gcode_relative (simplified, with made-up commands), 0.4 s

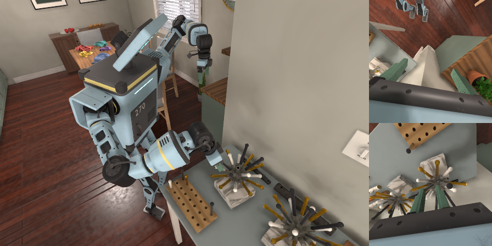R 578 -222 1097, 30 21 -93, -66 75 -5, 27. L 341 291 1216, 0 0 -100, 0 100 0, 110. Base. Camera 678 -714 1742, -34 69 -64, 92 39 -6

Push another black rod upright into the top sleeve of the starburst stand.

T1 G91 G1 X-10.2 Y-63.5 Z-65.7 A2.1 B1.0 C1.3 S26.6
